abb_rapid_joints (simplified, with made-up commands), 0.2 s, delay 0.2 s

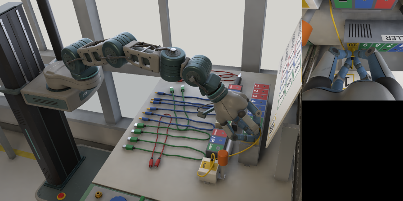R joints 10 8 63 35 -15 42 -49, 905 -179 975, 64 0 -77, 54 72 45, 5, tips 0 -16 156, 16 0 157, 0 8 155, -8 0 156. Torso joints 582. Base. Camera 953 -899 1634, -37 72 -59, 92 38 -12
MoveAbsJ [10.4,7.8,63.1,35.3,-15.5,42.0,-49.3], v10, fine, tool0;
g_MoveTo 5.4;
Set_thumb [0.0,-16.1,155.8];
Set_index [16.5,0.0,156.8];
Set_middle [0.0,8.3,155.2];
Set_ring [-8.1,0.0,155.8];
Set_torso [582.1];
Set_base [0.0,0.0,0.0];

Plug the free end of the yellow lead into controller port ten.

MoveAbsJ [9.9,8.5,61.4,37.7,-15.6,41.4,-49.5], v50, fine, tool0;
g_MoveTo 0.0;
Set_thumb [0.0,8.5,140.1];
Set_index [-21.0,0.0,129.4];
Set_middle [0.0,-24.1,128.7];
Set_ring [26.1,0.0,128.4];
Set_base [-0.1,0.0,0.0];
